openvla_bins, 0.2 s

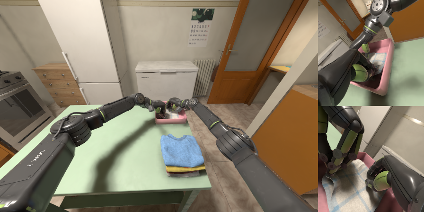R 74 21 796, -36 55 76, -51 -79 33, 12, tips 16 34 124, 21 61 125, 4 60 126, -12 62 122, -27 63 110. L 26 60 704, 27 75 61, -77 54 -32, 0, tips 13 -47 122, 22 -51 126, 2 -52 128, -13 -48 122, -28 -49 109. Base. Camera 1308, 0 -81 -58

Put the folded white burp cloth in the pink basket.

131 128 128 126 128 128 41 128 128 128 128 128 128 128 128 128 128 128 128 128 128 128 129 131 130 128 127 130 0 128 128 128 128 128 128 128 128 128 128 128 128 128 128 128 128 128 128
